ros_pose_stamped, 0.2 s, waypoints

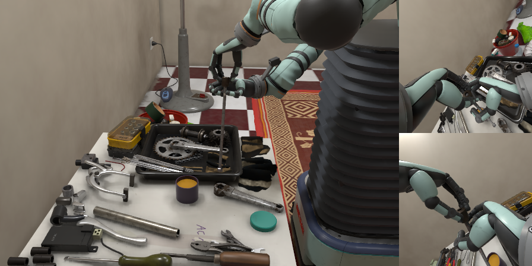R 495 91 637, 37 93 0, 93 -37 0, 14, tips 14 21 90, 14 58 92, 5 37 64. L 483 62 669, 0 0 -100, -93 37 0, 13, tips 12 -26 104, 18 -51 105, 3 -53 105. Camera 483 937 969, 7 -88 -46, -100 -8 0
right_pose: {position: {x: 0.4951, y: 0.0908, z: 0.6367}, orientation: {x: -0.586, y: -0.396, z: -0.586, w: 0.395}}
right_gripper: {position: 0.0140}
right_thumb: {thumb_x: 0.0142, thumb_y: 0.0212, thumb_z: 0.0905}
right_index: {index_x: 0.0142, index_y: 0.0581, index_z: 0.0919}
right_middle: {middle_x: 0.0046, middle_y: 0.0374, middle_z: 0.0644}
left_pose: {position: {x: 0.4829, y: 0.0625, z: 0.6691}, orientation: {x: 0.561, y: -0.828, z: -0.001, w: 0.000}}
left_gripper: {position: 0.0126}
left_thumb: {thumb_x: 0.0123, thumb_y: -0.0264, thumb_z: 0.1043}
left_index: {index_x: 0.0175, index_y: -0.0506, index_z: 0.1051}
left_middle: {middle_x: 0.0033, middle_y: -0.0527, middle_z: 0.1050}

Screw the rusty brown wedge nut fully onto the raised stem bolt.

right_pose: {position: {x: 0.4947, y: 0.0909, z: 0.6332}, orientation: {x: -0.586, y: -0.396, z: -0.586, w: 0.395}}
right_thumb: {thumb_x: 0.0142, thumb_y: 0.0214, thumb_z: 0.0905}
right_index: {index_x: 0.0142, index_y: 0.0575, index_z: 0.0918}
right_middle: {middle_x: 0.0045, middle_y: 0.0376, middle_z: 0.0653}
left_pose: {position: {x: 0.4827, y: 0.0625, z: 0.6686}, orientation: {x: 0.561, y: -0.828, z: 0.003, w: 0.003}}
left_gripper: {position: 0.0000}
left_thumb: {thumb_x: 0.0134, thumb_y: -0.0421, thumb_z: 0.0993}
left_index: {index_x: 0.0170, index_y: -0.0420, index_z: 0.1021}
left_middle: {middle_x: 0.0041, middle_y: -0.0469, middle_z: 0.1033}
